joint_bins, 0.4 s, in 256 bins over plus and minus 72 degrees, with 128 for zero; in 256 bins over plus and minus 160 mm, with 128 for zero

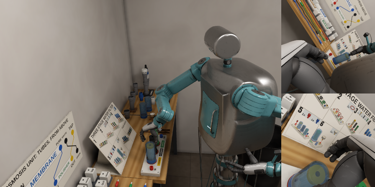R joints 59 18 -81 105 25 -113 115, 437 -87 176, 1 1 -100, 76 -65 0, 64, tips 14 7 124, 24 86 125, 6 87 125. L joints -66 -13 38 121 118 -82 -12, 63 203 218, 24 -97 3, -91 -22 34, 96, tips 15 12 123, 21 -106 124, 4 -106 125. Torso joints 420. Base. Camera 588 1044 1017, -10 -90 -42, -98 15 -9

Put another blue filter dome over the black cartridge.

122 140 113 154 86 133 156 171 128 128 128 128 128 128 128 128 128 128 128 128 128 128 128 128 255 128 128 128 128 128 128 128 128 128 127 128 128 128
